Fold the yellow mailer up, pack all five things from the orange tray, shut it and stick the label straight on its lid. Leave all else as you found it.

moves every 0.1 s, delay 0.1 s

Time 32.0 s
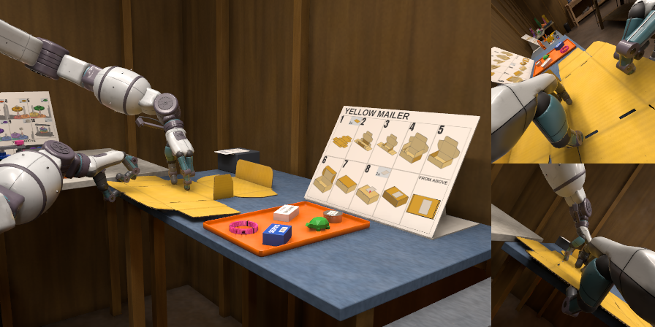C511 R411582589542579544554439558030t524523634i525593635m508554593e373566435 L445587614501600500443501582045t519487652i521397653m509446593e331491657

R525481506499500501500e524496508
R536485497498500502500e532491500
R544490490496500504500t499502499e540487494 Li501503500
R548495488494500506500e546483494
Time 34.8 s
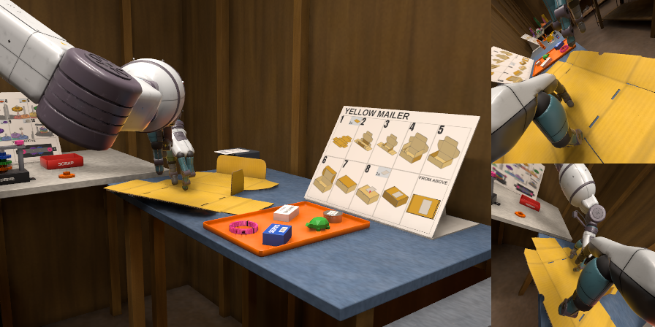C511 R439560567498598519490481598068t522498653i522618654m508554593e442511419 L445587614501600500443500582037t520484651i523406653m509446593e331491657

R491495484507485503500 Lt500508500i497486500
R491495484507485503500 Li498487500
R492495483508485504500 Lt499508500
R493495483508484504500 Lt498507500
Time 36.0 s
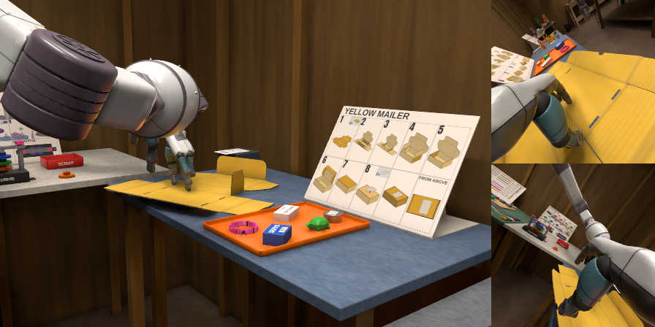C511 R430552552474589539450453573068t522498653i522618654m508554593e437506406 L445587614501600500442501582046t519486652i521394654m509446593e331491657

Li501500500
hold
R500502501 Lt499500500i501501500
hold
Li501502500
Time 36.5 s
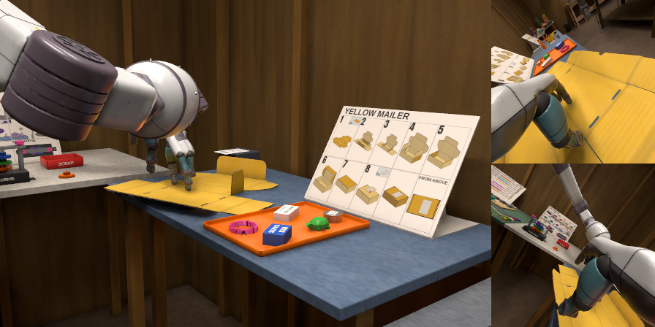C511 R429553552474589538450454573068t522498653i522618654m508554593e437507406 L445587614501600500442500582046t519487651i521394653m509446593e331491657

Lt499499500
Li502503500
L498509500i502504500
L498500500i502504501
L498489500t499500503i502503503
L499475501t501505503i501497503e497484506
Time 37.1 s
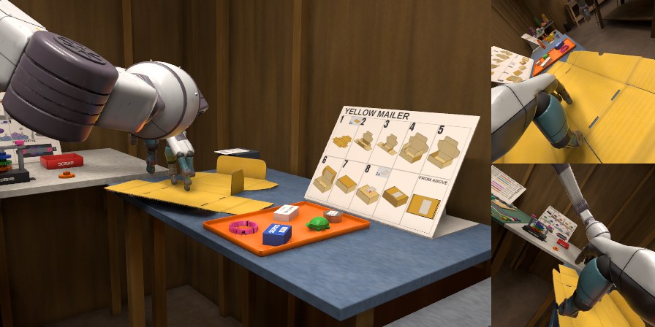C511 R430553552474589538450454573068t522498653i522618654m508554593e438507406 L445586614500600500443500582044t519486652i523397654m509446593e330490658

L500468500t502510502i499491501e498480507
L499480499t503512500i499489500
Lt502512499i499488499
Lt501512499i499489499
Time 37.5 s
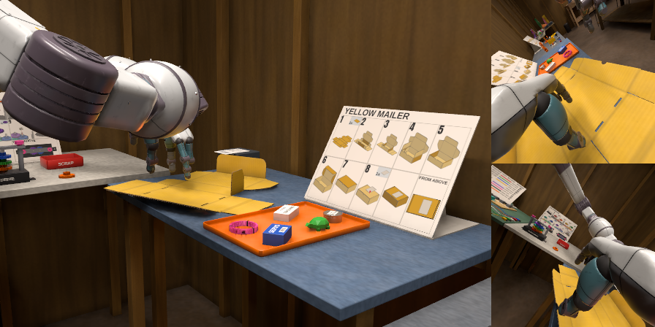C511 R429553552474589538450453573068t522498653i522618654m508554593e438507406 L444577614500600500443500582060t521497654i522387655m509446593e329485660

Lt500512499i500489499
Lt500511498i500490498
Li500493498
L499501499t500504499
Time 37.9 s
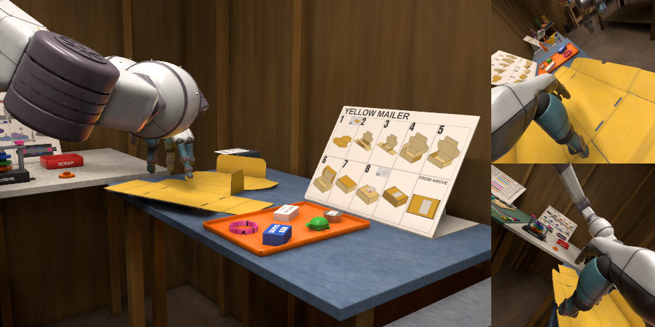C511 R430553552474589538450454573068t522498653i522618654m508554593e438507406 L445577614500600500443500582081t521511652i521373653m509446593e329485660

B500499501
B501495504
B503491508
B504486512
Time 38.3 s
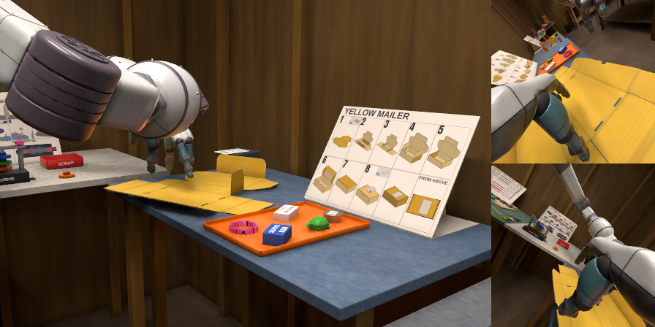C511 R430553553474589538449454573068t522498653i522618654m508554593e438507406 L444577615500600500442500582086t521514652i521370652m509446593e329485660

B506481515
B507477518
R501501499 B508474522
B509471525
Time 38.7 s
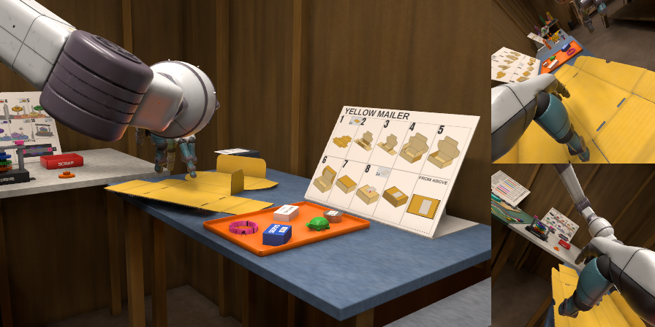C511 R435553553472589537446454570068t522498653i522618654m508554593e449507407 L446577615500600500438500579085t521514652i521370652m509446593e329485655

B510468527
B510466528
B511465530
B511463531
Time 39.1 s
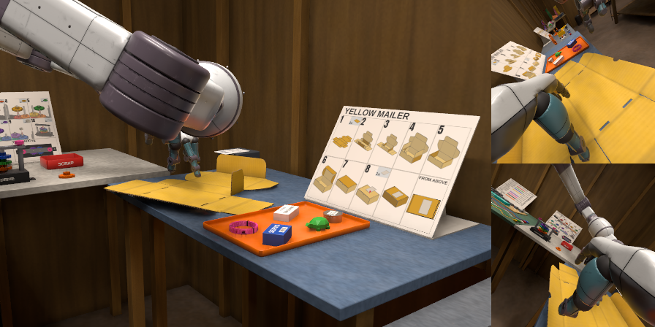C511 R443553554468589534440454565068t522498653i522618654m508554593e473507410 L448577617500600500431500572085t521514652i521370652m509446593e328485646

B512462532
B512462532
B511463531
B511465530
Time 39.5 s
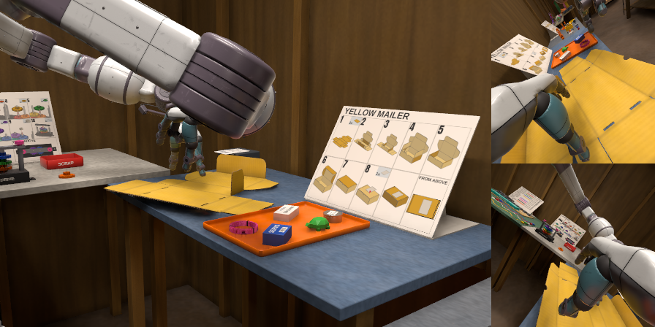C511 R450553556466589531434454559068t522498653i522618654m508554593e489507415 L450577620500600500425500566085t521514652i521370652m509446593e328485639

B511467528
B510469526
B508471524
B507474522
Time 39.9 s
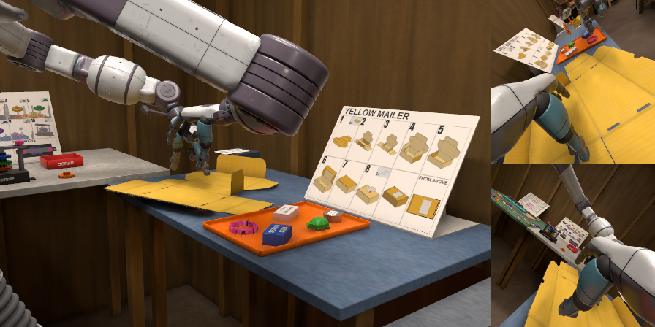C511 R458553559463589528429454553068t522498653i522618654m508554593e512507422 L452577622500600500419500559085t521514652i521370652m509446593e328485628

B507478519
B506482515
B504487511
B502491507
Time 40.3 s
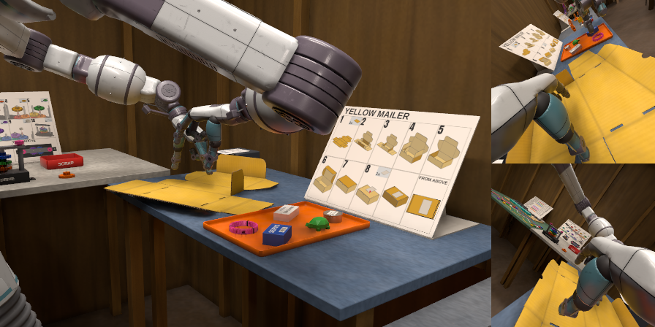C511 R462553560462588526427453550068t522498653i522618654m508554593e521507426 L453577623500600500417500556085t521514652i521370652m509446593e329485625

B501496504
hold
hold
hold
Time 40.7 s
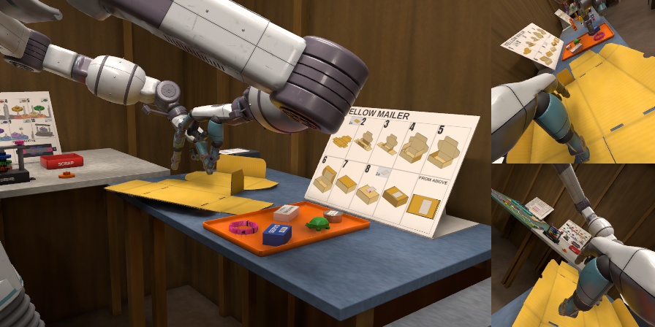C511 R462553561461589526426454549068t522498653i522618654m508554593e524507428 L453577624500600500416500555085t521514652i521370652m509446593e329485623

hold
hold
hold
hold
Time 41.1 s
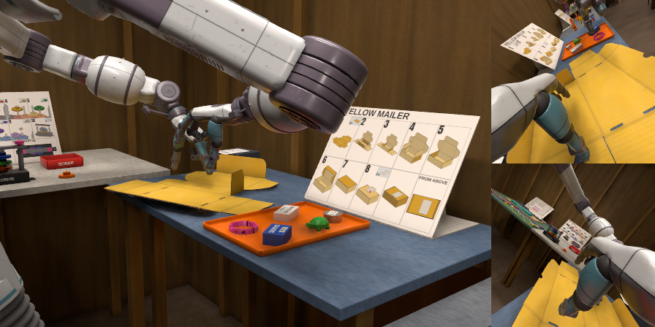C511 R462553561461589526426453549068t522498653i522618654m508554593e524507428 L453577624500600500416500555085t521514652i521370652m509446593e329485623

hold
hold
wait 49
B497500500
B487498502
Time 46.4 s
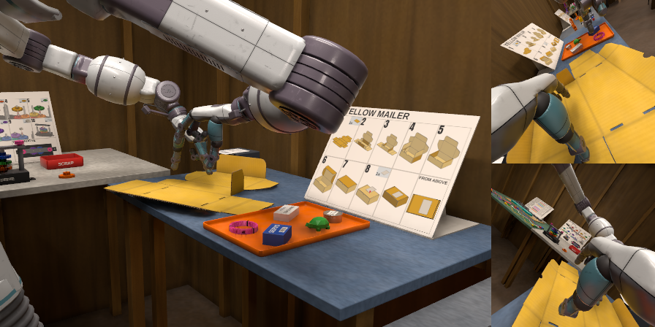C511 R462553561461589526426454549068t522498653i522618654m508554593e524507427 L453577624500600500416500555085t521514652i521370652m509446593e329485623

B473497504
B465496505
B468496504
B482498502
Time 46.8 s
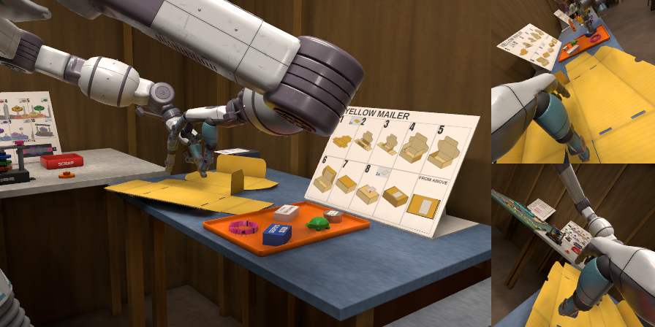C511 R458554554461589525426453549068t522498653i522618654m508554593e520507421 L448578616500600500416500554085t521514652i521370652m509446593e324485614

hold
hold
hold
hold
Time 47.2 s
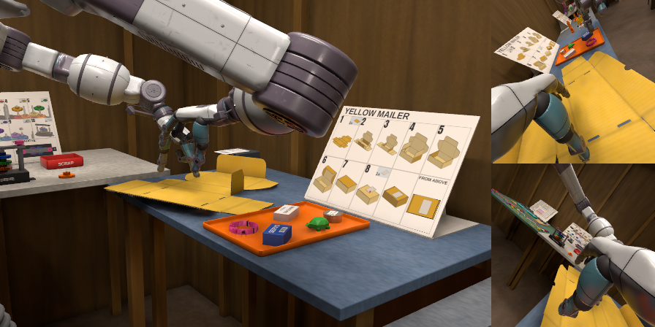C511 R455554550461589525426454548068t522498653i522618654m508554593e518507417 L445578613500600500416500554085t521514652i521370652m509446593e321485610

hold
hold
hold
hold
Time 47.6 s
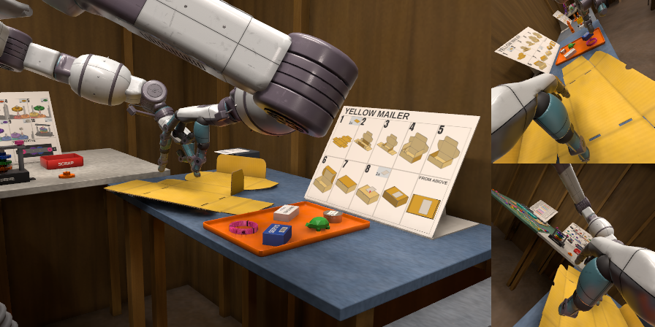C511 R455553549461589526426453548068t522498653i522618654m508554593e518507417 L445577612500600500416500554085t521514652i521370652m509446593e321485610

hold
hold
hold
hold
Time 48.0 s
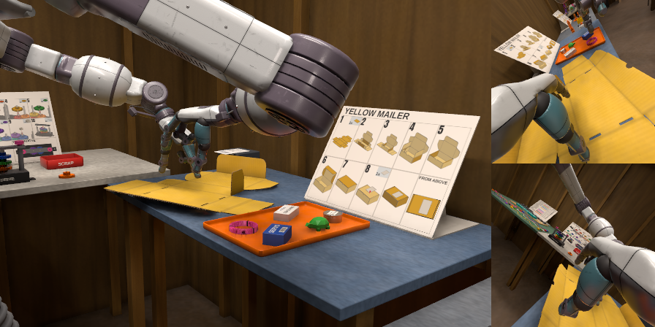C511 R455553550461589525426454548068t522498653i522618654m508554593e518507417 L445577612500600500416500554085t521514652i521370652m509446593e321485610

L500501500
hold
hold
hold
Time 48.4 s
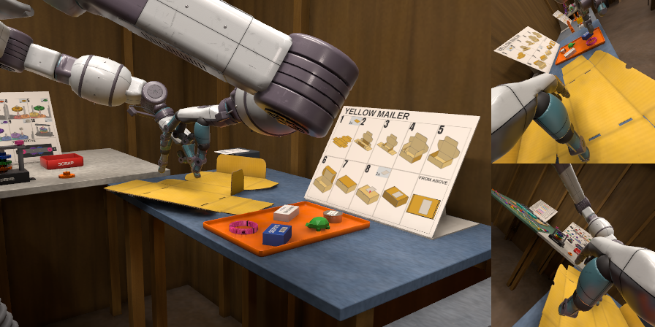C511 R455553549461589525426454548068t522498653i522618654m508554593e518507417 L445577612500600500416500554085t521514652i521370652m509446593e321485610

hold
hold
hold
hold
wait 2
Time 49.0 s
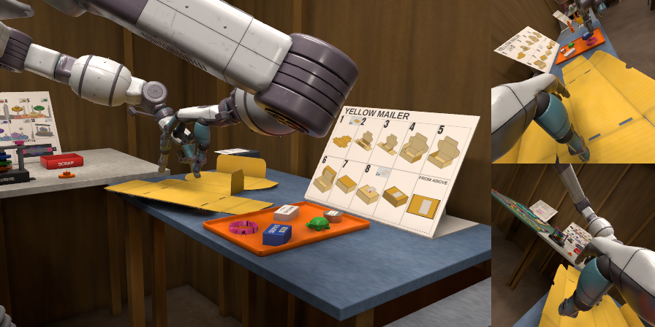C511 R455553549461589525426454548068t522498653i522618654m508554593e518507417 L445577612500600500416500554085t521514652i521370652m509446593e321485610

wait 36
R495504503498507498500t500506500i500495500 L510506499495500503500
R489507506496515497500t500509500i500491500 L520513499490501507500
R488507507496518497500t500512500i500489500 L522519498489502507500
R490506507497517497500t500510499i500489497 L517520499492501505500
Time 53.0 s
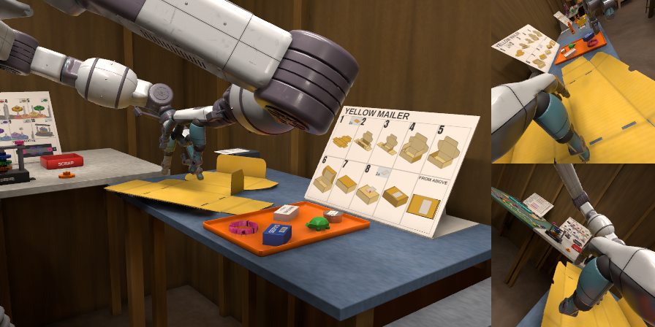C511 R452555551467591526432458560058t522504653i522611654m508554593e519504416 L450581611494599491416500555085t521514652i521370652m509446593e333490608

R488506506497517497500t500511493i500489491 L508518499496500503500
R486505505497517497500t502512485i502490486 L502514499
R486504505497517498500t502511482i502492486 L499511500e503502498
R487506506497517498500t501509496i501494497m500500498 L499511499
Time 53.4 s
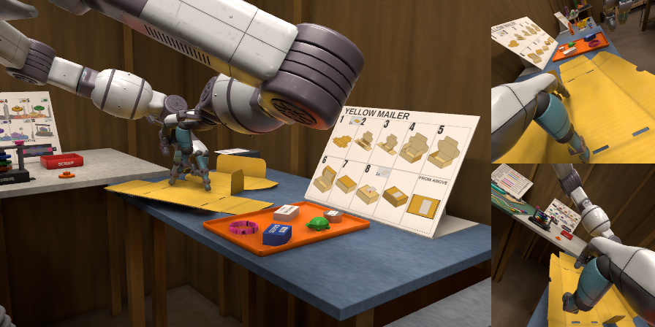C511 R448558554478594528447465577035t523520643i523596643m508554593e519505417 L453588611490598485416500555085t521514652i521370652m509446593e339494606

R489507506497517498500t500502497i501497494m500500499 L500511500
R490507506498518499500t501500496i501499496 L499513500
R490507507499518499500m500500501e475539498 L499513500
R491508507499518499500t502499496e472540500 Lt499498501
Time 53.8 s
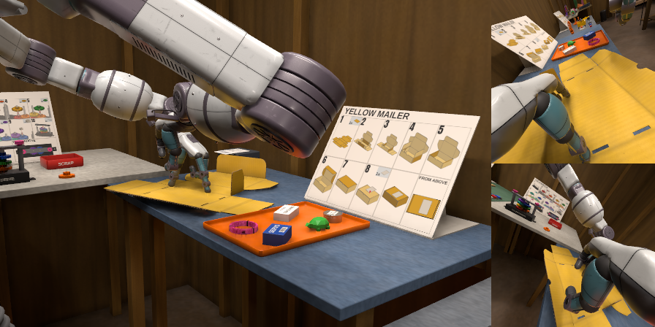C511 R444561556485595528465469588028t524525637i524592636m508554592e513515416 L453589611491599485416500555087t522515651i522370652m509446593e340494606

R493509507499518499500t501499499e468542500 Lt499497501i500501500
R494510507500518499500t499500500e464542499
R495511506501519498500t499500500e462540499
R495512506501519498500e459539499 L498513499t498496501i499501500
